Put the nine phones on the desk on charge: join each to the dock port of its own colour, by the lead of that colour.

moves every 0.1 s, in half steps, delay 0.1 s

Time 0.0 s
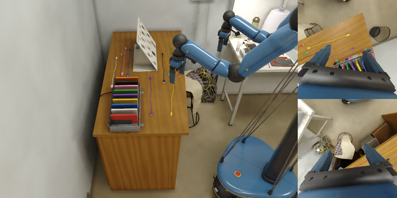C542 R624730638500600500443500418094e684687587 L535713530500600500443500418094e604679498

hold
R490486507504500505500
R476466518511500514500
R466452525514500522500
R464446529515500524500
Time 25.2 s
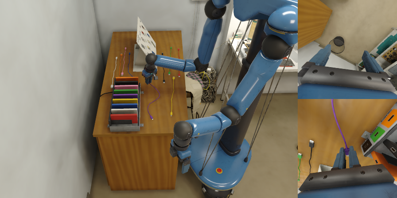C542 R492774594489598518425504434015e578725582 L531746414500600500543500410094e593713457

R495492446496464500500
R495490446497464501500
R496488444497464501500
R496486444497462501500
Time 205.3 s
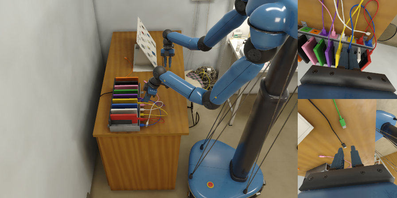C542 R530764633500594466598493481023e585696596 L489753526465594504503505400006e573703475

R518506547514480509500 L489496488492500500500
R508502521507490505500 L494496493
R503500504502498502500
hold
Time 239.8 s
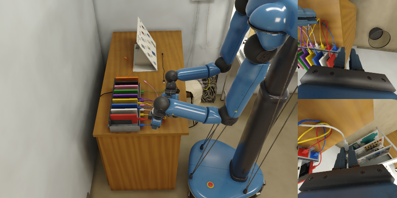C542 R524763504492582444590482460011e606709558 L503751476487595527479524405017e590709455

R485486505484532491500 L503496524506506501500
R485488505484532491500 L503498524509506502500
R483488506484532491500 L503498524509504502500
R483488506484532491500 L502498522506504501500
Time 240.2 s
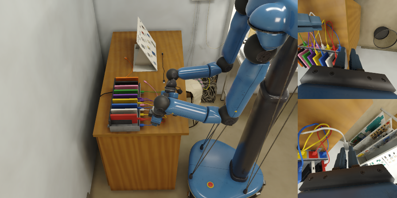C542 R520760506482576437576470442011e608709559 L504751481487594533476529407017e590709455

R483488506483532489500 L503496524506504501500
R481490508483532489500 L503496524506504501500
R481492508482532491500 L503498524508504500500
R483492508482532491500 L502498522508504500500
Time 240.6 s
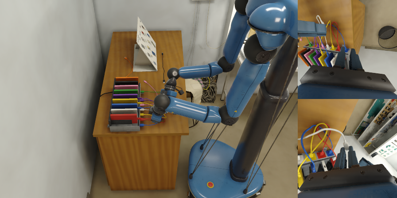C542 R516758507472569433557456431011e611709559 L505750486488592538473534410017e590709455

R482492510483532489500 L502496522507506503500
R482494510483530489500 L503496524507506503500
R481496508482530489500 L505496524508504500500
R481496508482532489500 L505496524508504500500
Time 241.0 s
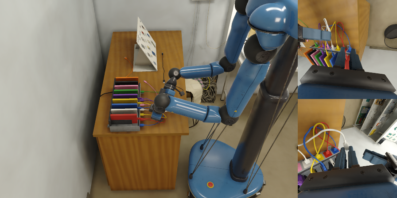C542 R512757509462563432536443426011e613710560 L505749491489589543469538413017e590709456

R480496510482532489500 L504496522506504501500
R480496510482530489500 L504496522506504501500
R482498512482530489500 L502496522507504503500
R482500512482530489500 L503496524509504502500
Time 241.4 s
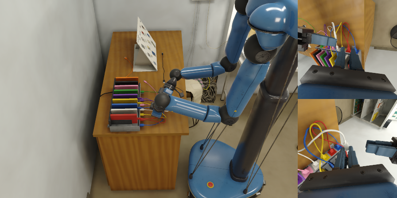C542 R507756511451557434513430430011e614710560 L506749496489587548466542416017e591709456

R480500512480530490500 L505496524508504500500
R480500512480530490500 L504496522506504501500
R482500510480530490500 L503496524507504503500
R482500510480530492500 L503496524507504503500
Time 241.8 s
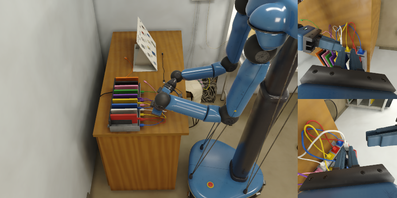C542 R503756514441552438492420441011e615710560 L507748501489584553463546420017e591709456

R480498512480530492500 L504496522508504500500
R482498512480526492500 L504496520508504500500
R489498506487516495500 L502498512
hold
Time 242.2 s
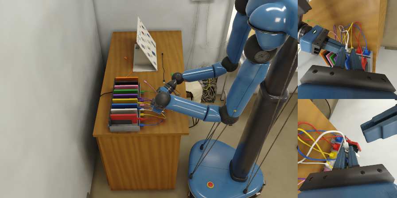C542 R499756516433547443477414455011e616710560 L507747505491581557460550423017e591709456

R500500500
hold
L500502502
L501518514
L499536525
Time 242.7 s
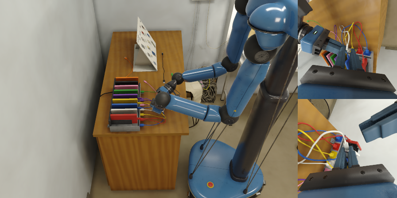C542 R499756516432547443477414455011e616710560 L507749507491581557460550423017e591709456

L499538525502498500500
L498530521
L497522517
L498516513
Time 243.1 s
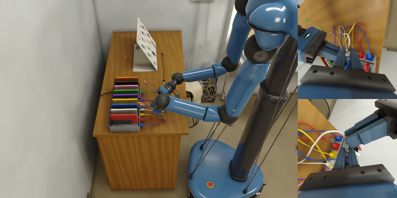C542 R499756516433547443477414455011e616710560 L507756512490581558461550423017e590709457

L499508506
hold
hold
L500500500500500500483
hold
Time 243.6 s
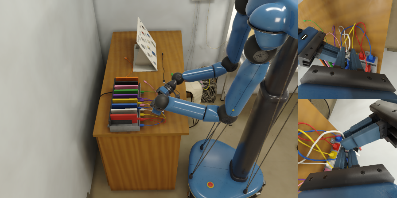C542 R499756516433547443477414455011e616710560 L507757512490581558461550423017e590709457

hold
hold
hold
hold
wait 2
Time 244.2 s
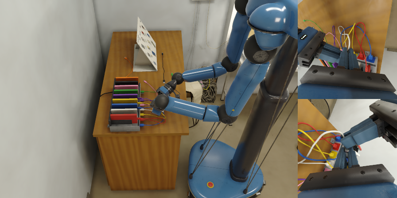C542 R499756516433547443477414455011e616710560 L507758512490581558461550423006e590709457

R500500500500500500512
hold
hold
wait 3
R512490510
